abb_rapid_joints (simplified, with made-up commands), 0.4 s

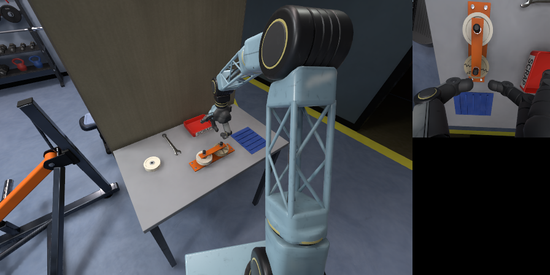R joints 8 29 12 102 -7 50 -18, 713 13 148, -1 0 -100, 90 43 -1, 28, tips 0 -28 158, 30 125 157, 0 24 160, -30 125 157. Torso joints 482. Camera 22 191 789, 72 -11 -69, -15 -99 0
MoveAbsJ [8.0,29.0,11.9,101.8,-7.4,50.5,-18.0], v10, fine, tool0;
g_MoveTo 28.0;
Set_thumb [0.0,-27.7,157.5];
Set_index [30.3,124.8,156.9];
Set_middle [0.0,23.6,159.9];
Set_ring [-30.3,124.8,156.9];
Set_torso [482.5];

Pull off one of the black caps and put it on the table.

MoveAbsJ [8.2,29.7,11.6,102.9,-7.6,48.7,-18.2], v40, fine, tool0;
g_MoveTo 22.9;
Set_thumb [0.0,-26.2,157.6];
Set_index [30.3,124.7,157.3];
Set_middle [0.0,23.4,160.0];
Set_ring [-30.3,124.7,157.3];
